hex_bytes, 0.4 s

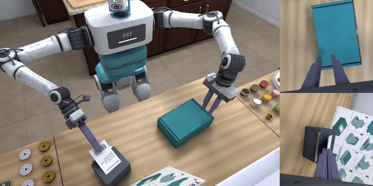R -177 708 328, 57 56 -60, 39 -83 -40, 0. L 297 691 498, -15 98 -10, -55 0 84, 27. Base. Camera 826, -1 75 66, 100 1 0

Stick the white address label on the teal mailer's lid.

8C7A0A6BC8037F9807FFF800800800800800800C91800800800
